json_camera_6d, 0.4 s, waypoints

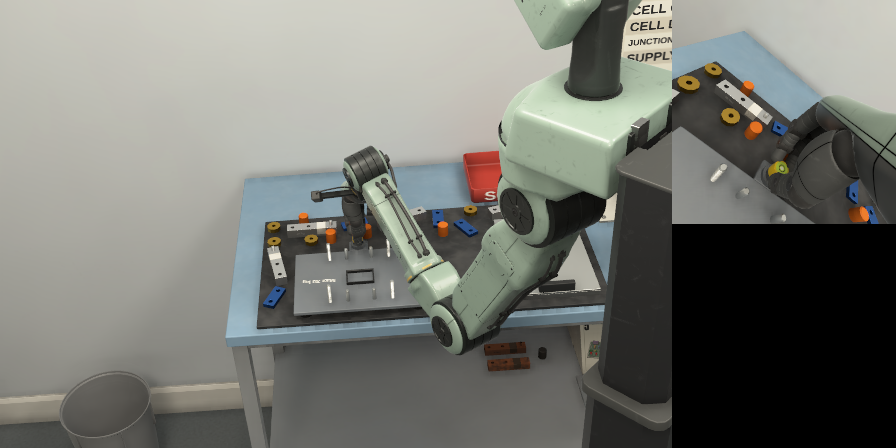R 44 17 1974, 8 82 57, -8 -56 82, 13, tips 20 41 148, 30 73 149, 8 72 150, -13 52 67. Base. Camera 1222, -8 -81 -58
{"arm": {"position": [0.044, 0.017, 1.974], "rotation": [-0.994, 0.107, -0.020, -0.077, -0.565, 0.822], "gripper": 0.013, "thumb": [0.020, 0.041, 0.148], "index": [0.030, 0.073, 0.149], "middle": [0.008, 0.072, 0.150], "ring": [-0.013, 0.052, 0.067]}, "base": [0.000, 0.000, 0.000]}

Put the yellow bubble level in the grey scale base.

{"arm": {"position": [0.046, 0.022, 1.973], "rotation": [-0.996, 0.091, -0.021, -0.070, -0.576, 0.814], "gripper": 0.000, "thumb": [0.021, 0.053, 0.144], "index": [0.029, 0.066, 0.147], "middle": [0.008, 0.065, 0.146], "ring": [-0.013, 0.052, 0.067]}, "base": [0.000, 0.000, 0.000]}
